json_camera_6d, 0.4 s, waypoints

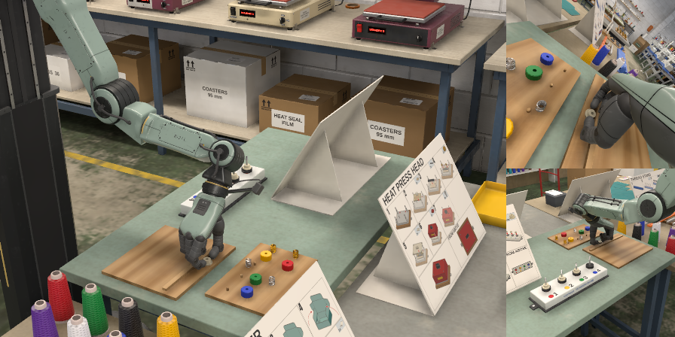R -111 226 1785, 2 90 44, -56 37 -74, 11, tips 22 35 129, 23 77 131, 8 53 89, -13 48 79. Base. Camera 988, -2 -90 -43
{"arm": {"position": [-0.111, 0.226, 1.785], "rotation": [0.826, 0.232, -0.514, -0.564, 0.373, -0.737], "gripper": 0.011, "thumb": [0.022, 0.035, 0.129], "index": [0.023, 0.077, 0.131], "middle": [0.008, 0.053, 0.089], "ring": [-0.013, 0.048, 0.079]}, "base": [0.000, 0.000, 0.000]}

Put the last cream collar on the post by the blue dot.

{"arm": {"position": [-0.111, 0.226, 1.785], "rotation": [0.826, 0.232, -0.514, -0.564, 0.373, -0.737], "gripper": 0.003, "thumb": [0.022, 0.038, 0.129], "index": [0.025, 0.069, 0.131], "middle": [0.008, 0.053, 0.089], "ring": [-0.013, 0.048, 0.079]}, "base": [0.000, 0.000, 0.000]}
